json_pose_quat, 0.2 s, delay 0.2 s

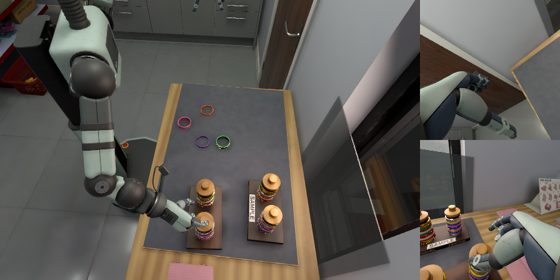R 361 -649 215, 61 26 -75, 44 -90 5, 39, tips 13 4 104, 12 74 105, 5 37 61, -9 34 55. L 499 7 431, 0 0 -100, -100 0 0, 81, tips 13 10 103, 18 -89 104, 3 -89 105, -11 -90 102. Base. Camera 351 -865 893, 10 55 -83, 99 -17 1
{"right": {"position": [0.361, -0.649, 0.215], "rotation": [0.056, -0.909, -0.219, -0.350], "gripper": 0.039, "thumb": [0.013, 0.004, 0.104], "index": [0.012, 0.074, 0.105], "middle": [0.005, 0.037, 0.061], "ring": [-0.009, 0.034, 0.055]}, "left": {"position": [0.499, 0.007, 0.431], "rotation": [0.000, -0.707, 0.707, 0.002], "gripper": 0.081, "thumb": [0.013, 0.010, 0.103], "index": [0.018, -0.089, 0.104], "middle": [0.003, -0.089, 0.105], "ring": [-0.011, -0.090, 0.102]}, "base": [0.000, 0.000, 0.000]}

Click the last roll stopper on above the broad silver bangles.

{"right": {"position": [0.321, -0.575, 0.248], "rotation": [0.057, -0.909, -0.219, -0.350], "gripper": 0.045, "thumb": [0.013, 0.000, 0.104], "index": [0.013, 0.078, 0.105], "middle": [0.005, 0.037, 0.062], "ring": [-0.009, 0.033, 0.055]}, "left": {"position": [0.499, 0.008, 0.431], "rotation": [-0.001, -0.707, 0.707, 0.001]}}
